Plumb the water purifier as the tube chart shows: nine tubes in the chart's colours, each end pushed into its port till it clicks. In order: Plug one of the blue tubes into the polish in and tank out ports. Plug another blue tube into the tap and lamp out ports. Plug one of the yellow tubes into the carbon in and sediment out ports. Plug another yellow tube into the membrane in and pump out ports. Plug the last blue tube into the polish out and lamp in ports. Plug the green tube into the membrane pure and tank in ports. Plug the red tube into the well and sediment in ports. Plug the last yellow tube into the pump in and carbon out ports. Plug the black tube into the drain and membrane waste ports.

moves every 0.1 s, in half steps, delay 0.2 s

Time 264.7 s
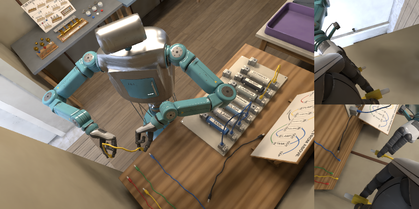C561 R407704297507550414600500508003t515534623i516559625m506545562e320689374 L445705303478550416597500474003t515466624i517441625m506455563e544697358

hold
hold
hold
hold
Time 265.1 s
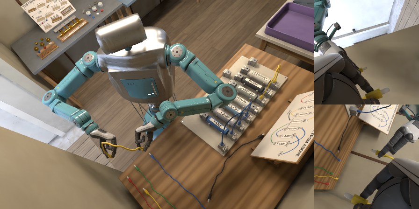C561 R407704297507550414600500508004t516533624i516558625m506545562e320689374 L445704303477550416596500474003t516466624i517441625m506455563e544697357

hold
hold
hold
hold
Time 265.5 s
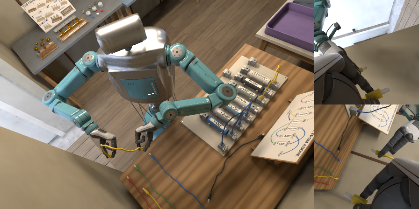C561 R407704297507550414600500508004t517533624i516558625m506545562e320689374 L445704303477550416596500474003t516466624i517441625m506455563e544697357

Rt501516495i503485494
hold
hold
hold
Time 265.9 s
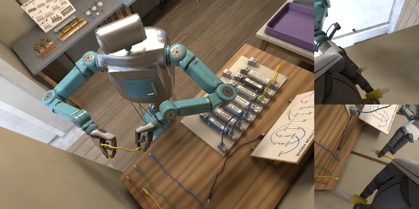C561 R407704297507550414600500508004t517533624i516558625m506545562e320689374 L445704303477550416596500474003t516466624i517441625m506455563e544697357

hold
hold
hold
hold
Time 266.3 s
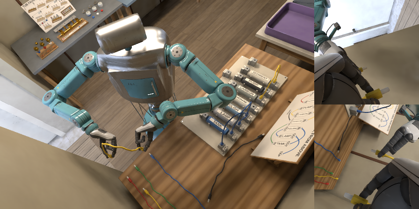C561 R407704297507550414600500508004t516533624i517558625m506545562e320689374 L445704303477550416596500474003t516466624i517441625m506455563e544697357

hold
hold
hold
hold
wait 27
